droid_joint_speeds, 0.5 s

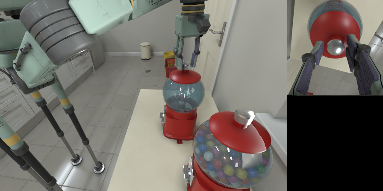R joints 18 116 -83 74 -67 104 119, 743 216 331, 0 0 -100, -85 -52 0, 43. Torso joints 602. Base. Camera 786 -269 520, -34 75 -57, 93 37 -6

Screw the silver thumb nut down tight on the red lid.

[-0.02, -0.12, 0.16, 0.02, -0.16, 0.11, -1.85, 0.65, 0.000, 0.000, 0.000, 0.000]
